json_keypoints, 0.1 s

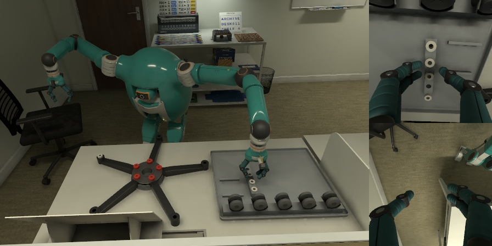R 284 -472 192, 1 0 -100, -35 94 0, 67, tips 0 -43 145, 12 41 147, -12 42 147. L 465 634 80, 0 0 -100, 33 -95 0, 34, tips 0 26 146, 12 -25 147, -12 -25 147. Base. Camera 1268 613 872, -78 -27 -56, -31 95 -3
{"right": {"points": [283.5, -471.7, 312.5, 299.5, -512.6, 192.6, 269.0, -431.0, 192.4], "thumb": [0.0, -42.7, 145.4], "index": [11.5, 41.4, 146.9], "middle": [-11.5, 41.5, 146.6]}, "left": {"points": [465.0, 633.6, 200.1, 474.0, 608.3, 80.1, 456.5, 659.1, 80.1], "thumb": [0.0, 26.0, 145.9], "index": [11.5, -24.6, 147.0], "middle": [-11.5, -25.2, 147.0]}, "base": [0.0, 0.0, 0.000]}

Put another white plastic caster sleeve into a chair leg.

{"right": {"points": [283.2, -471.5, 312.6, 299.2, -512.5, 192.7, 268.8, -430.9, 192.4], "thumb": [0.0, -43.1, 145.4], "index": [11.5, 41.7, 146.9], "middle": [-11.5, 42.0, 146.5]}, "left": {"points": [465.0, 633.7, 192.1, 474.1, 608.0, 72.1, 456.4, 659.3, 72.1], "thumb": [0.0, 26.1, 145.9], "index": [11.5, -25.2, 147.1], "middle": [-11.5, -25.0, 147.1]}, "base": [-0.2, -0.1, 0.000]}
